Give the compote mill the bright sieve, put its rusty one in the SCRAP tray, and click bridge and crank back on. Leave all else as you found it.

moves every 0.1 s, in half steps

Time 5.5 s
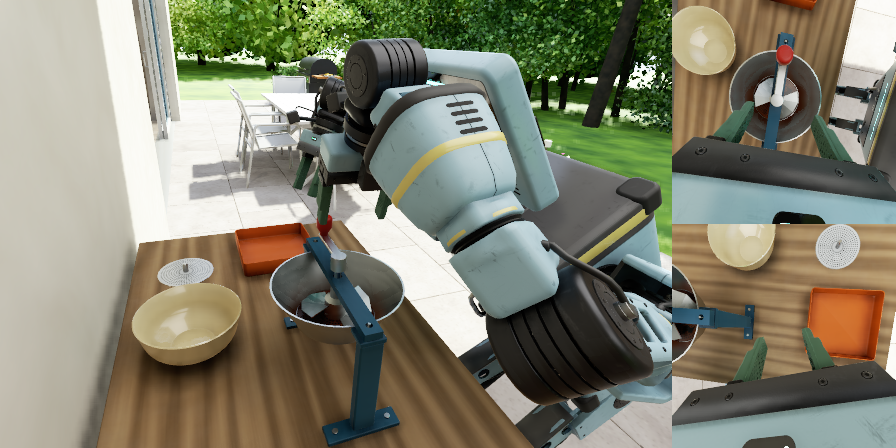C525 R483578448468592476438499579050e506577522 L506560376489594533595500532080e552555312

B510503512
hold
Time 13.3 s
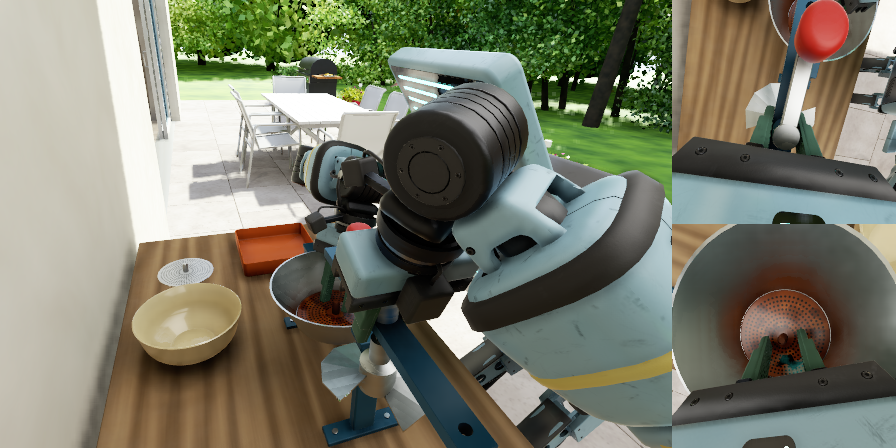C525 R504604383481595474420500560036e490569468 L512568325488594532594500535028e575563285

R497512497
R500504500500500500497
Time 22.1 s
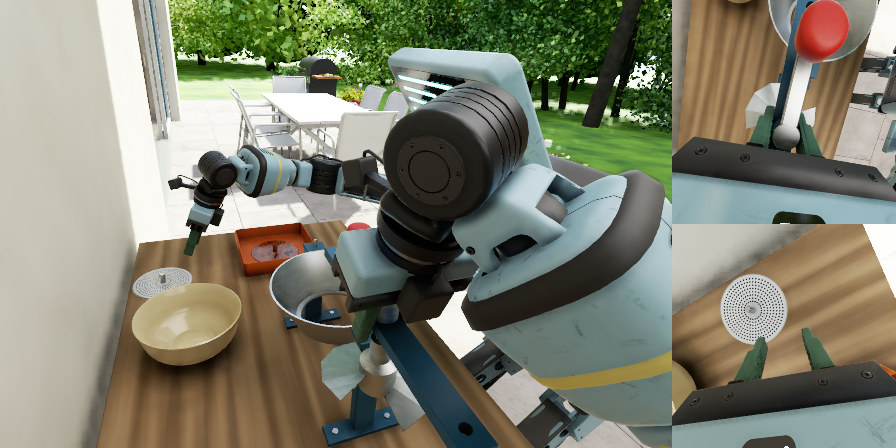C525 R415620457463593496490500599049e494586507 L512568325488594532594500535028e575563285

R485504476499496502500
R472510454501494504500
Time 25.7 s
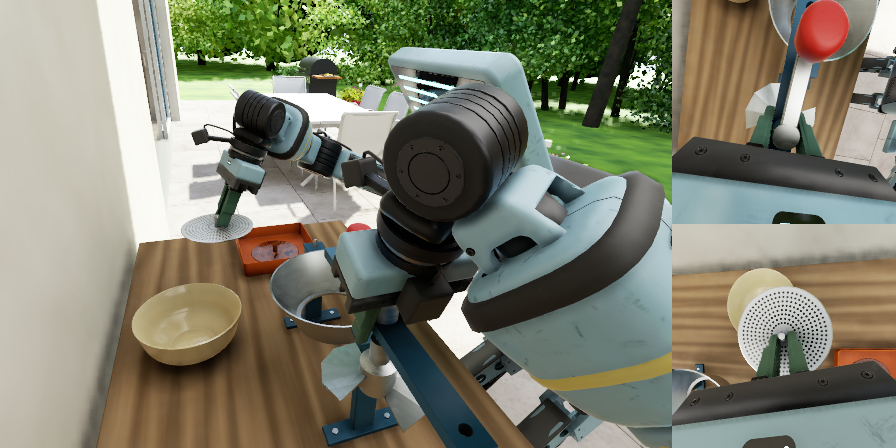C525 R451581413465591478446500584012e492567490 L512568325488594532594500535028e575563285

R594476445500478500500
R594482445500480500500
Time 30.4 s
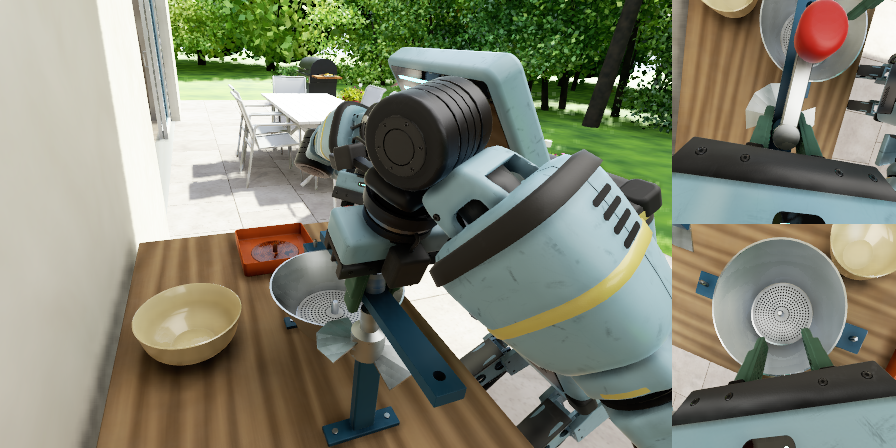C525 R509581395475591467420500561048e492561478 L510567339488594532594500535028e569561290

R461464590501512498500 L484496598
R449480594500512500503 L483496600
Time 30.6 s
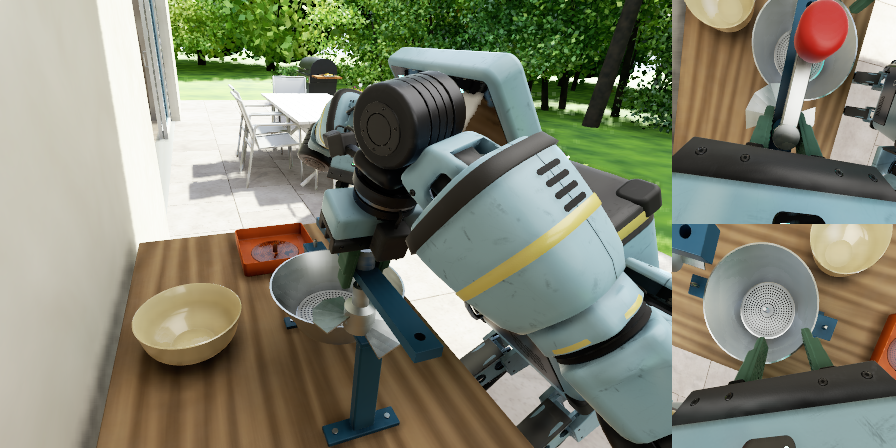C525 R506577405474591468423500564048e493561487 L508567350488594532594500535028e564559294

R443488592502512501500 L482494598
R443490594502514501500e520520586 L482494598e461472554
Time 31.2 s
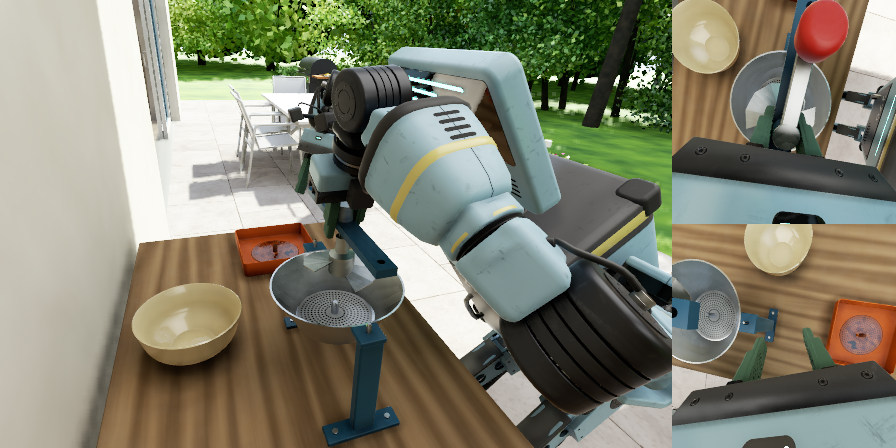C525 R488573435470591473434501575051e501567514 L503568381488594532594500535028e552553311

R464492559502510501500e526506546 L494568521
R476496538e515506524 L498568506
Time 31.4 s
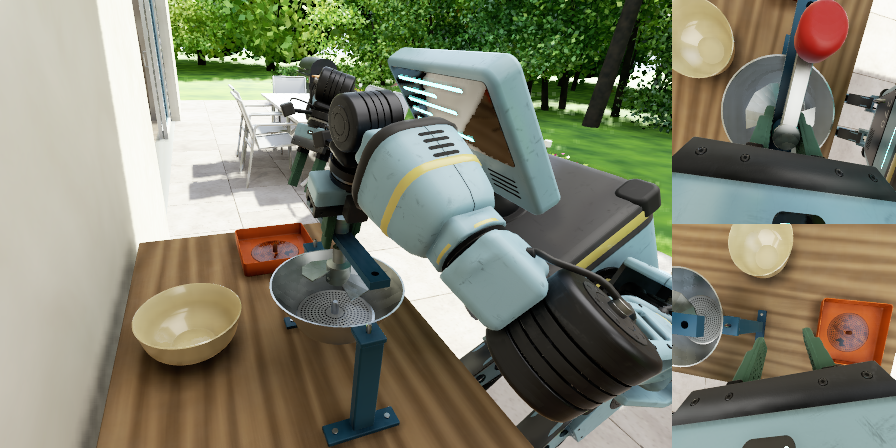C525 R483573443469592474436500577051e504568519 L502576384488594532594500535028e550557311

R489498519 L501556498
R497498508499502502500 L501542496
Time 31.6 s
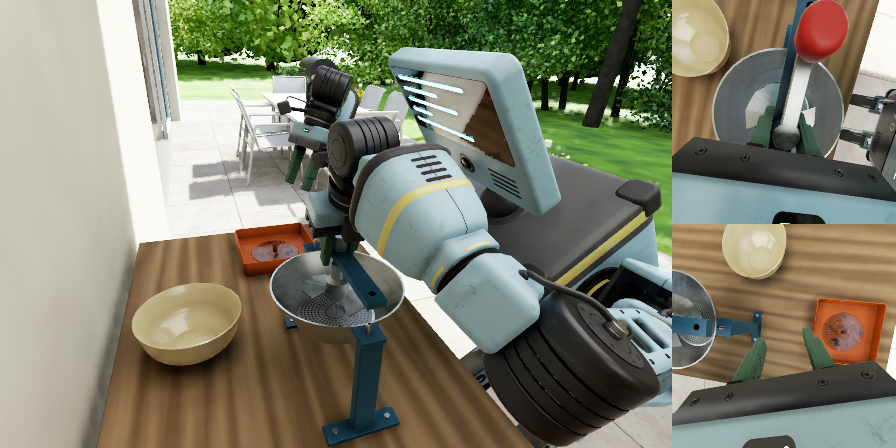C525 R482573445469592475437500578051e505568521 L502583384488594532594500535028e550560309

R500498500 L501528498
L500522500
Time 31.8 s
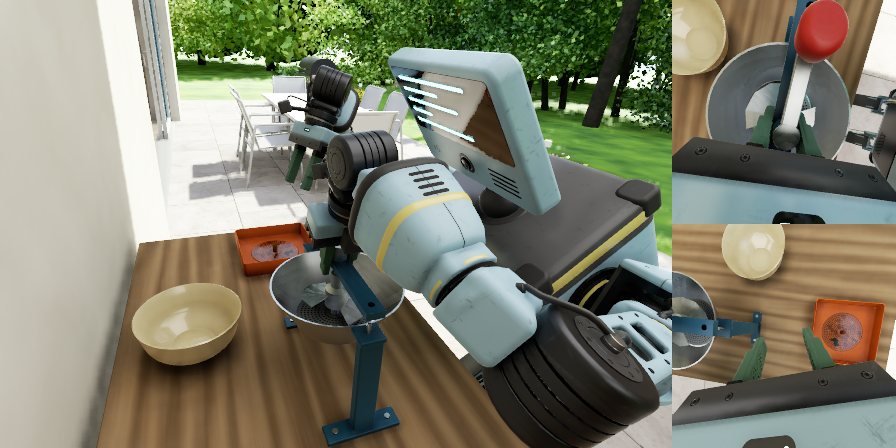C525 R482572445468591474438500578051e505568521 L502587384488594532594500535028e550562308

L501512498
L501502498
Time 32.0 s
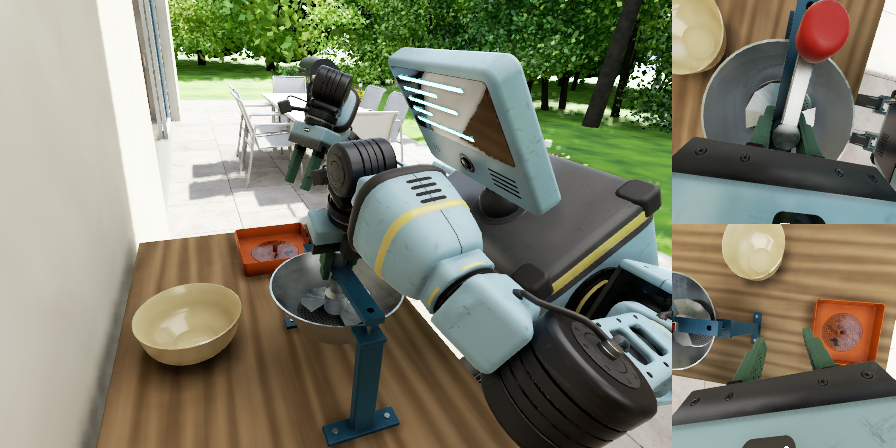C525 R482572445468591475438500578051e505568521 L502589384488594532594500535028e550563307

hold
hold
hold
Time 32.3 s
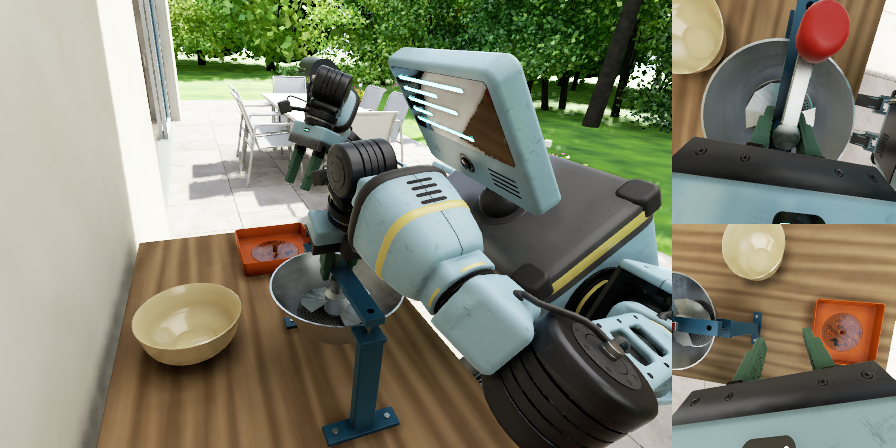C525 R482572445468591475438500578051e505568521 L502589384488594532594500535028e550563307

L502504501
L502512501
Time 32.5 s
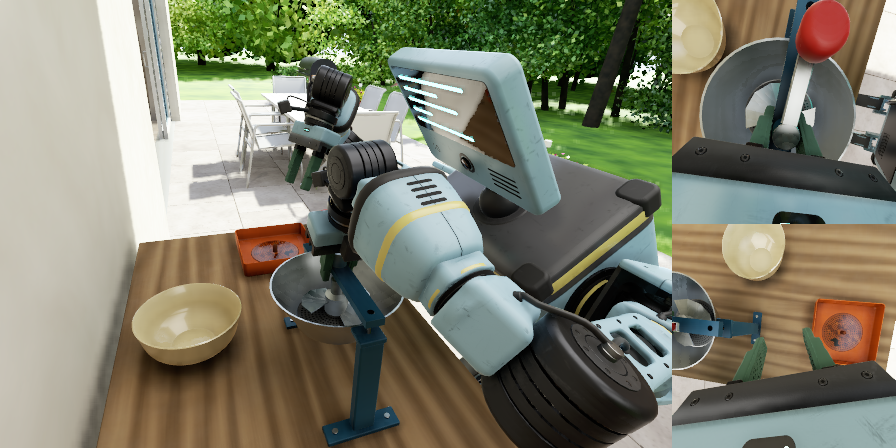C525 R482572445468591475438500578051e505568521 L502590384488594532594500535028e550564307

L500518500
L500520500
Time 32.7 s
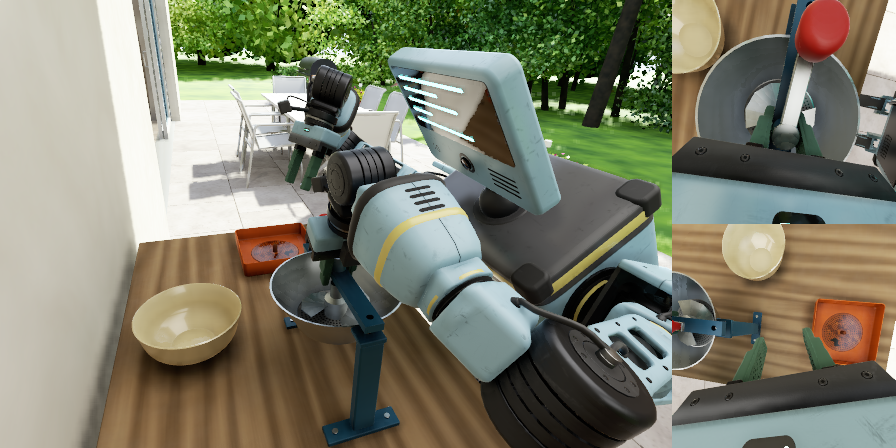C525 R482572445468591475438500578051e505568521 L502592384488594532594500535028e550565307

L503522499
L501524498
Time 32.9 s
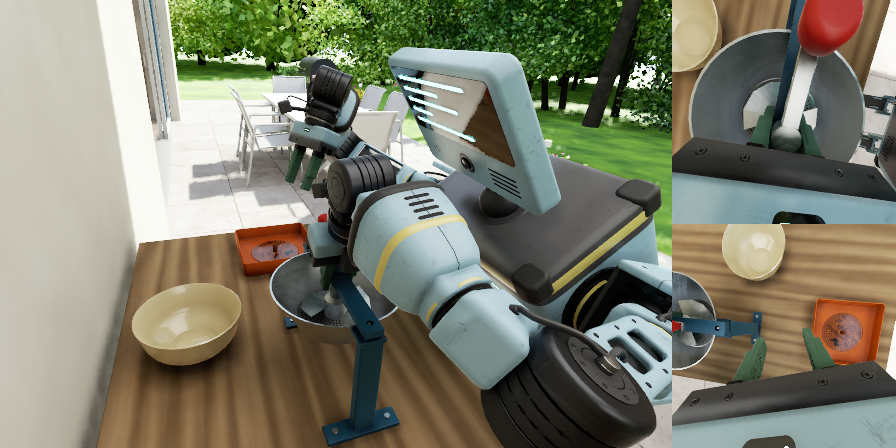C525 R482572445468591474438500578051e505568521 L502594384488594532594500535028e550566306

L500524500
L500528500
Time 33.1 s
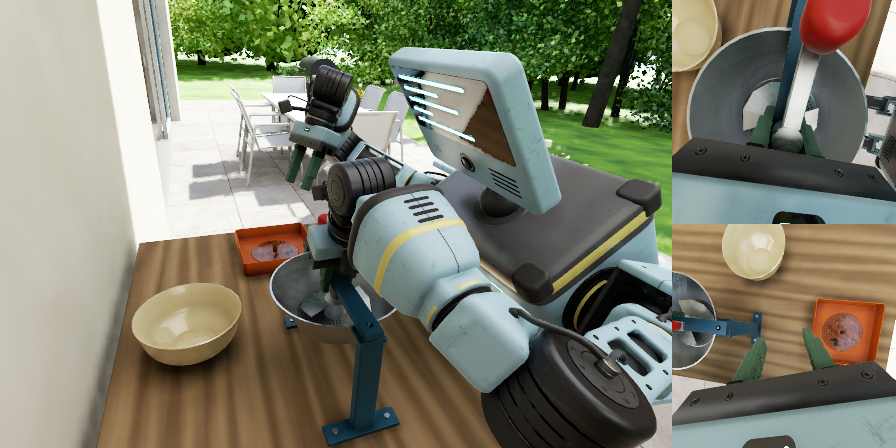C525 R482572445468591474438500578051e505568521 L502595384487594533594500535028e550567306

L500534500
L500536500
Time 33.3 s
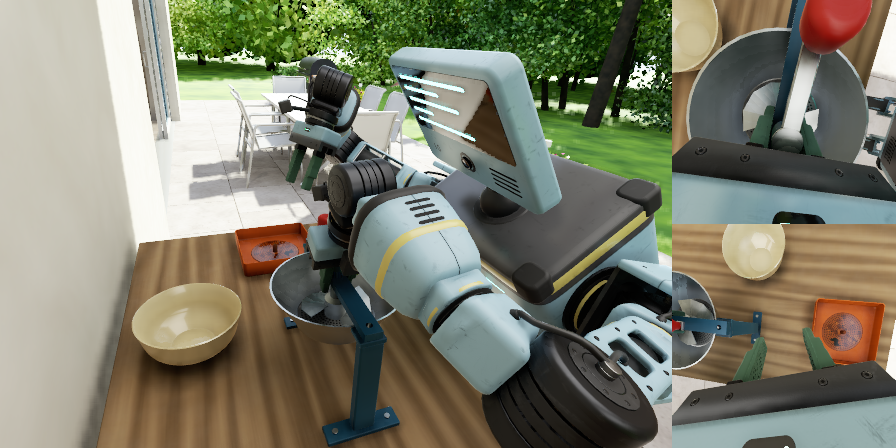C525 R482572445468591474438500578051e505568521 L502595384487593533594501535028e550567305

hold
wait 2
L501528498
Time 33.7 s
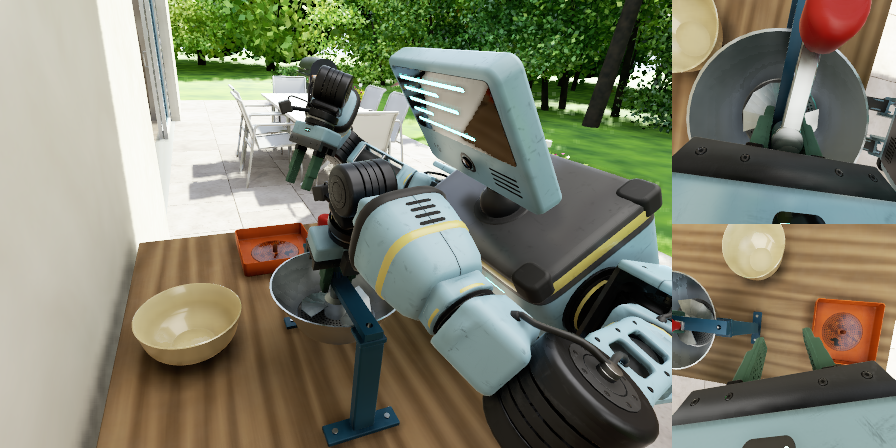C525 R482572445468591474438500578051e505568521 L502595384487593533594501535028e550568305

L503516499
L503506499
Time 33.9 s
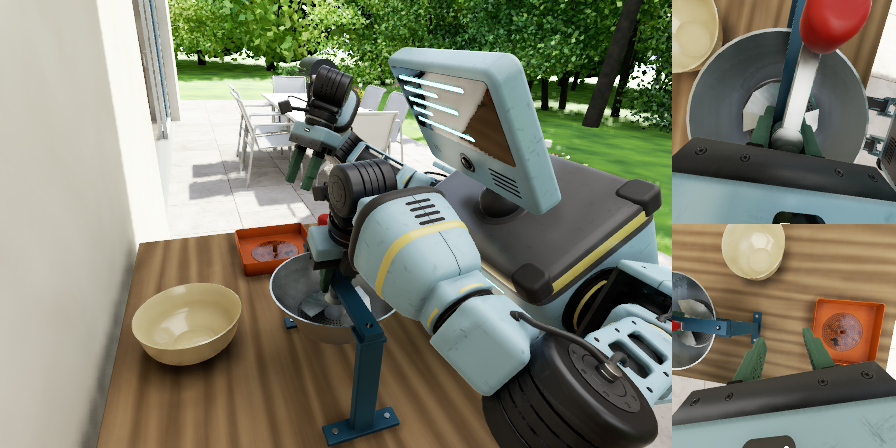C525 R482572445468591474438500578051e505568521 L502595384487593533594501535028e550568305

L502498501
L502496501
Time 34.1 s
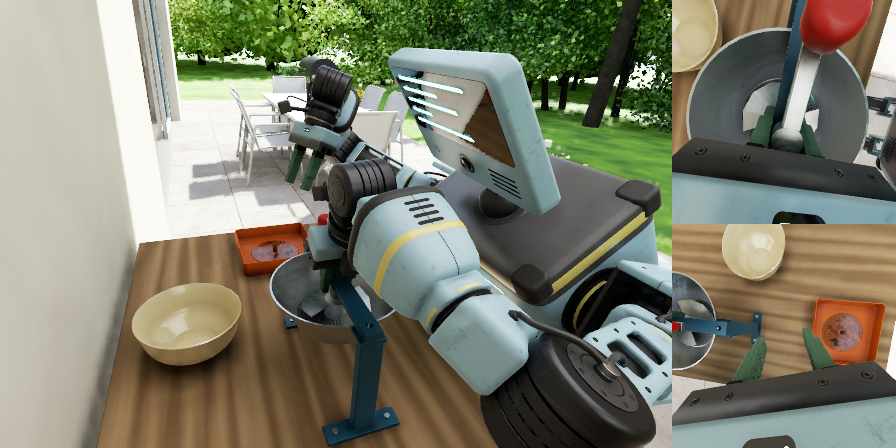C525 R482572445468591475438500578051e505568521 L502595384487594533594501535028e550567305

hold
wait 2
L500500500499500497522
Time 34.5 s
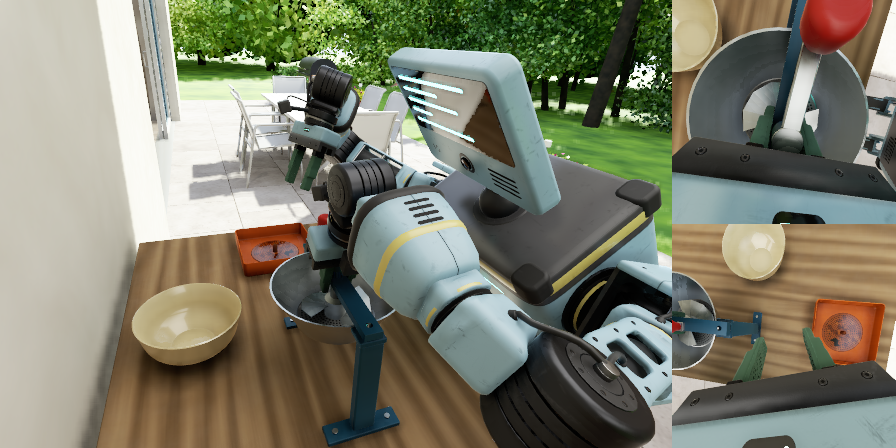C525 R482572445468591475438500578051e505568521 L502595384487594533594500535028e550567306

hold
hold
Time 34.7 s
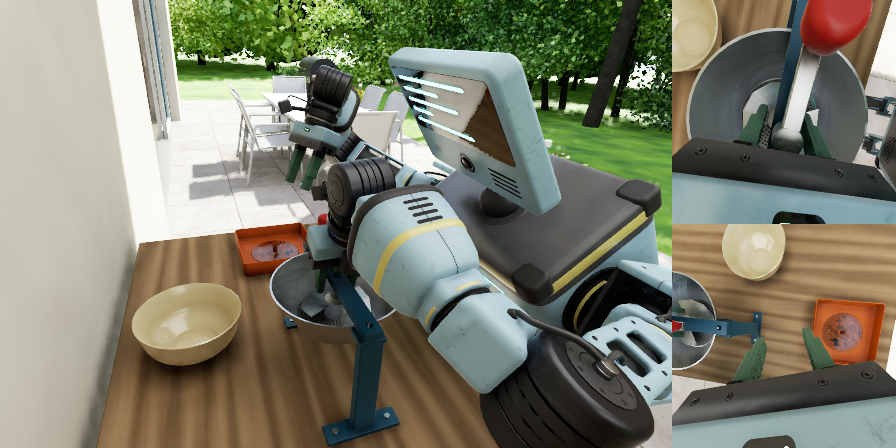C525 R482572445468591474438500578051e505568521 L502595384488594532594500535050e549567306

hold
L501500498
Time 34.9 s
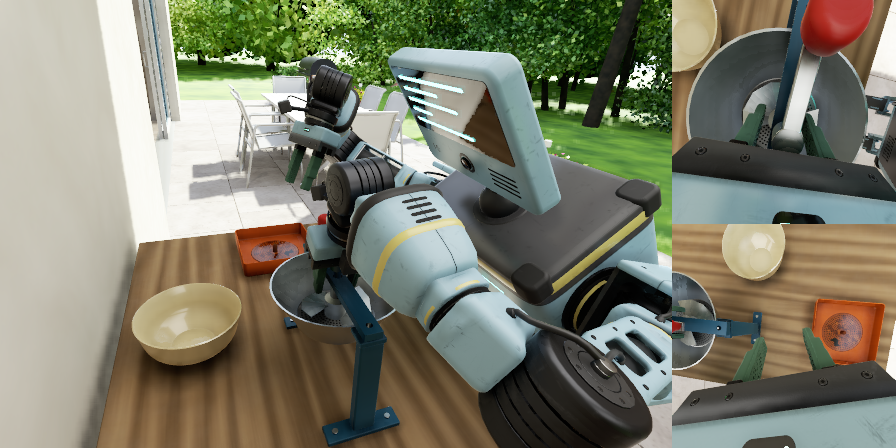C525 R482572445468591475438500578051e505568521 L502595384488594532594500535050e549567306

L504490495
L505476491500500500510
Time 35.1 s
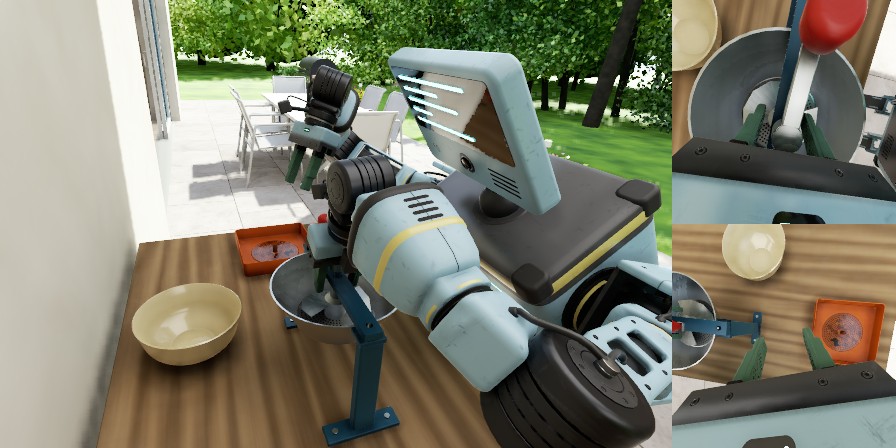C525 R482572445468591475438500578051e505568521 L502593384488594532594500535051e550567306

L505454485
L508434477500500500510
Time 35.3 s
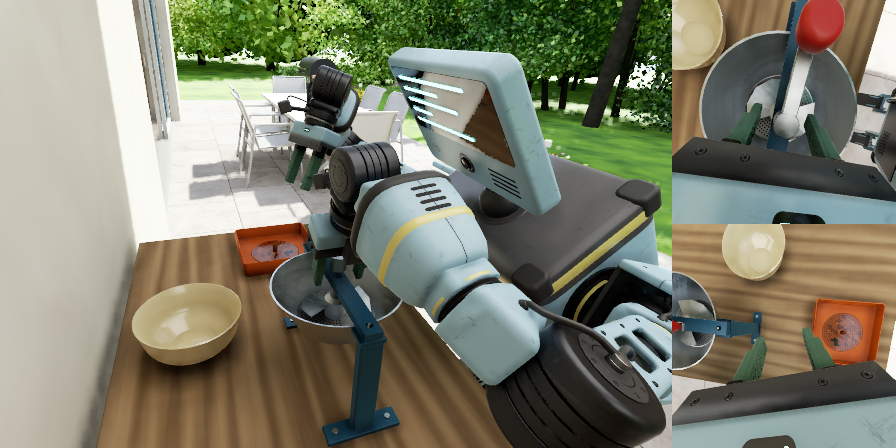C525 R482572445468591475438500578051e505568521 L503587382488594532594500535067e550565306

L513420469
L520414463500500500506e525456494
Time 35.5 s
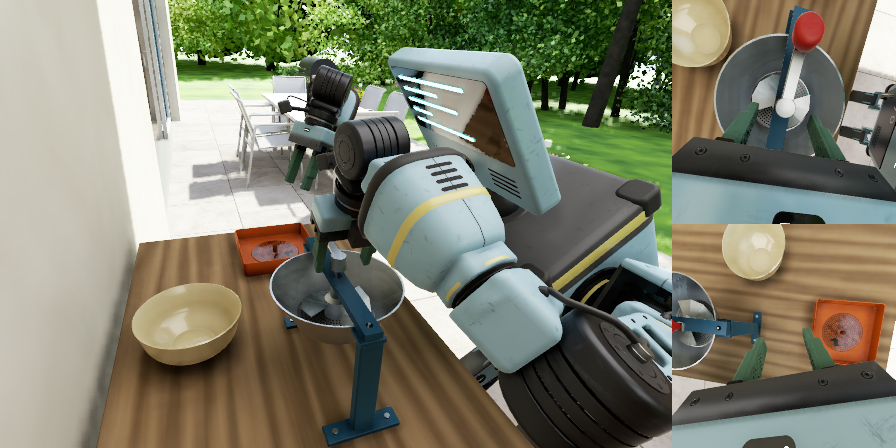C525 R482572445468591474438500578051e505568521 L505578378488594532594500535074e552561305

L533426450
L547442440499500502504
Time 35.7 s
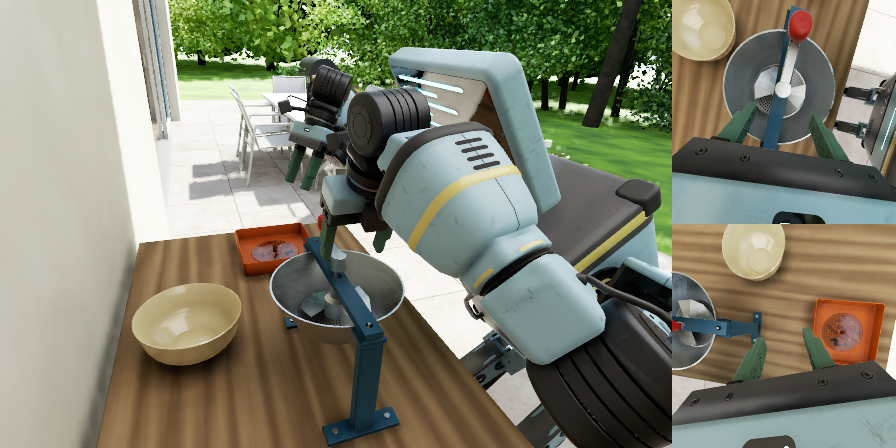C525 R482572445468591474438500578051e505568521 L509571372488594532593500535078e556557303

L552460438
L550470444
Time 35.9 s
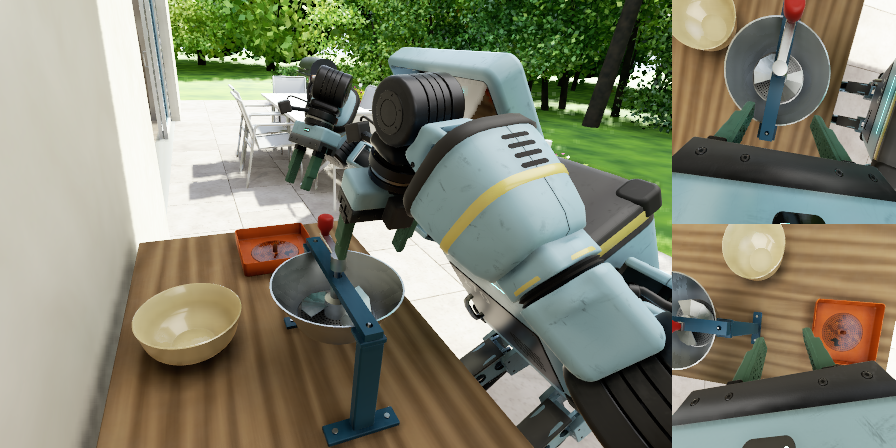C525 R482572445468591474438500578051e505568521 L515567365487594532593501535078e561556298

L536482460
L521490476
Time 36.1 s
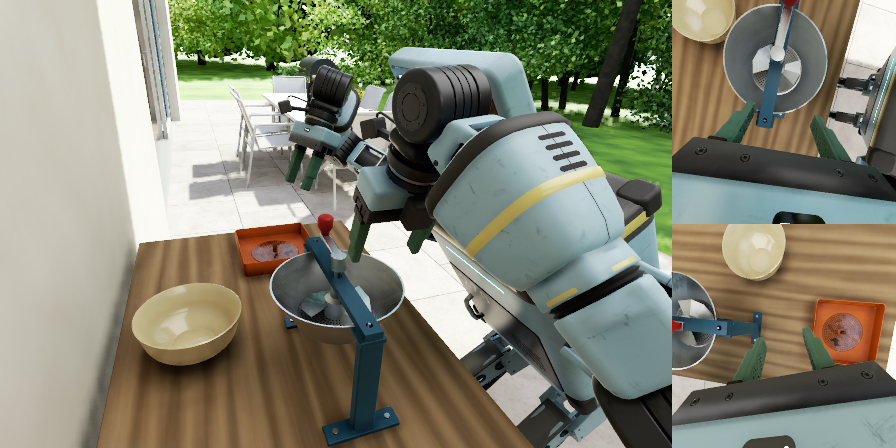C525 R482572445468591474438500578051e505568521 L518565361487594532593501535078e565556295

L510496489
hold
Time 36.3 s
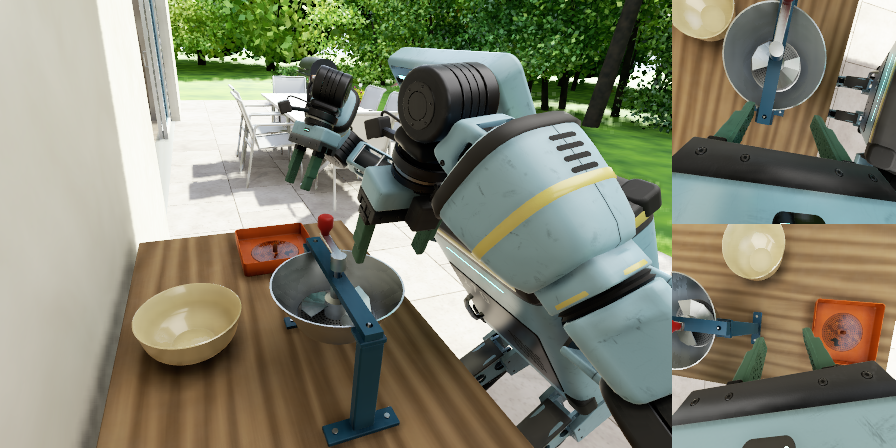C525 R482572445468591474438500578051e505568521 L519564361487594532594500535078e566556294

hold
hold
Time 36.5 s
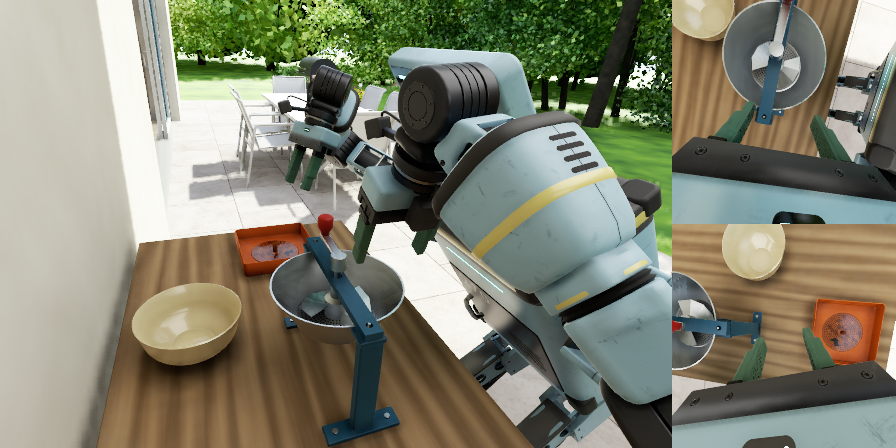C525 R482572445468591475438500578051e505568521 L519565361487594532594500535078e566556294

hold
hold
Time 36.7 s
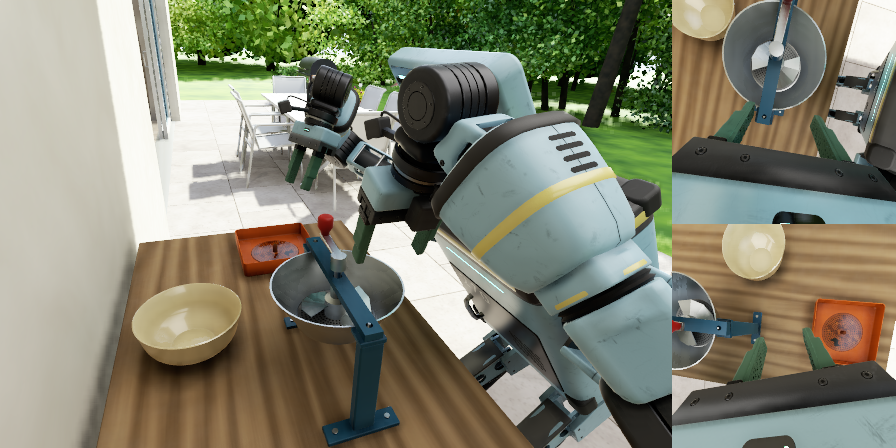C525 R482572445468591475438500578051e505568521 L519565361487594532594500535078e566556294

hold
hold
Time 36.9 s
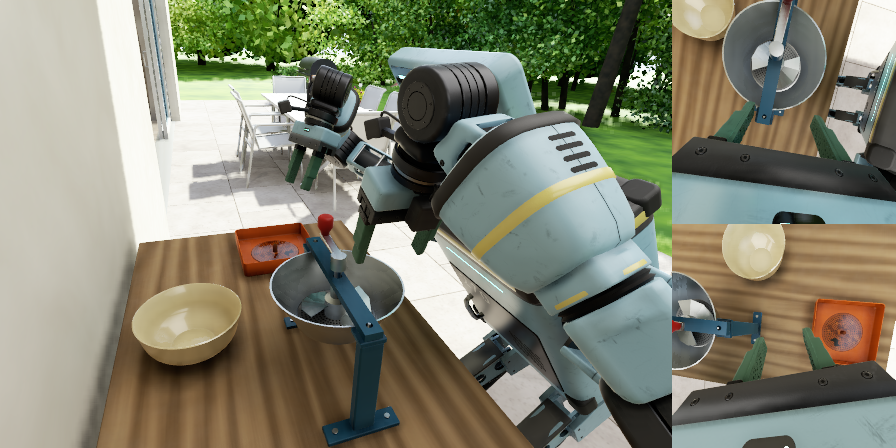C525 R482572445468591475438500578051e505568521 L519565361487594532594500535078e566556294

done
